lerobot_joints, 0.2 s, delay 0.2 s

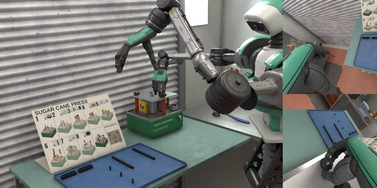R joints 69 67 -65 45 116 -95 -100, 445 -530 228, 1 -1 -100, 21 98 0, 27, tips 15 24 125, 24 69 125, 6 64 126, -10 40 66, -21 39 59. L joints 88 41 -44 95 62 -109 38, 506 208 525, 0 0 -100, -100 0 0, 96, tips 15 12 123, 21 -106 124, 4 -106 125, -13 -107 122, -28 -104 102. Torso joints 448. Base. Camera 403 1315 739, 8 -96 -26, -100 -8 -4
{"right_j1.pos": 69.5, "right_j2.pos": 67.0, "right_j3.pos": -64.9, "right_j4.pos": 45.5, "right_j5.pos": 116.4, "right_j6.pos": -95.2, "right_j7.pos": -99.8, "right_grip.pos": 28, "right_thumb_x.pos": 14.9, "right_thumb_y.pos": 24.3, "right_thumb_z.pos": 124.9, "right_index_x.pos": 24.1, "right_index_y.pos": 69.2, "right_index_z.pos": 125.5, "right_middle_x.pos": 6.4, "right_middle_y.pos": 64.1, "right_middle_z.pos": 125.5, "right_ring_x.pos": -9.8, "right_ring_y.pos": 40.4, "right_ring_z.pos": 66.0, "right_little_x.pos": -21.0, "right_little_y.pos": 39.1, "right_little_z.pos": 59.4, "left_j1.pos": 88.3, "left_j2.pos": 40.6, "left_j3.pos": -43.5, "left_j4.pos": 95.3, "left_j5.pos": 61.8, "left_j6.pos": -109.2, "left_j7.pos": 38.1, "left_grip.pos": 100, "left_thumb_x.pos": 15.1, "left_thumb_y.pos": 12.0, "left_thumb_z.pos": 123.1, "left_index_x.pos": 21.1, "left_index_y.pos": -105.7, "left_index_z.pos": 124.2, "left_middle_x.pos": 4.0, "left_middle_y.pos": -106.2, "left_middle_z.pos": 125.3, "left_ring_x.pos": -12.5, "left_ring_y.pos": -106.9, "left_ring_z.pos": 121.5, "left_little_x.pos": -28.1, "left_little_y.pos": -104.4, "left_little_z.pos": 102.2, "t1.pos": 447.6, "forward.pos": 0.0, "left.pos": 0.0, "turn_left.pos": 0.0}

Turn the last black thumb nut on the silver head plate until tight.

{"right_j1.pos": 56.3, "right_j2.pos": 90.1, "right_j3.pos": -64.3, "right_j4.pos": 82.0, "right_j5.pos": 116.3, "right_j6.pos": -53.3, "right_j7.pos": -45.2, "right_grip.pos": 9, "right_thumb_x.pos": 17.2, "right_thumb_y.pos": 44.4, "right_thumb_z.pos": 119.8, "right_index_x.pos": 22.5, "right_index_y.pos": 59.4, "right_index_z.pos": 123.4, "right_middle_x.pos": 5.5, "right_middle_y.pos": 55.7, "right_middle_z.pos": 121.6, "right_ring_x.pos": -9.8, "right_ring_y.pos": 40.4, "right_ring_z.pos": 63.0, "right_little_x.pos": -21.0, "right_little_y.pos": 39.1, "right_little_z.pos": 57.5, "left_j1.pos": 88.2, "left_j2.pos": 40.7, "left_j3.pos": -43.5, "left_j4.pos": 95.2, "left_j5.pos": 61.8, "left_j6.pos": -109.0, "left_j7.pos": 37.9, "left_grip.pos": 100, "left_thumb_x.pos": 15.1, "left_thumb_y.pos": 12.0, "left_thumb_z.pos": 123.1, "left_index_x.pos": 21.1, "left_index_y.pos": -105.7, "left_index_z.pos": 124.2, "left_middle_x.pos": 4.0, "left_middle_y.pos": -106.2, "left_middle_z.pos": 125.3, "left_ring_x.pos": -12.5, "left_ring_y.pos": -106.9, "left_ring_z.pos": 121.5, "left_little_x.pos": -28.1, "left_little_y.pos": -104.4, "left_little_z.pos": 102.2, "t1.pos": 447.9, "forward.pos": -0.1, "left.pos": -0.1, "turn_left.pos": 0.0}
